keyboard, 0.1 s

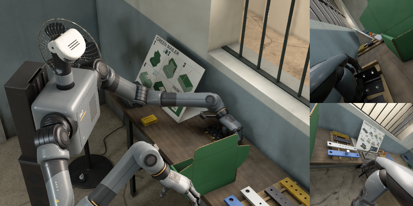R 72 1184 1011, 0 100 0, 98 0 -22, 96, tips 17 -13 122, 29 106 123, 6 107 125, -18 107 121. L 352 1393 1508, 18 92 -34, -64 38 67, 0, tips 18 -38 103, 25 -57 106, 6 -45 65, -13 -41 59. Base. Camera 1414, -1 61 80, 100 1 0

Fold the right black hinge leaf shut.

L> r1 w1 thumb 0 -2 0 index 0 1 -1 middle 0 0 -2
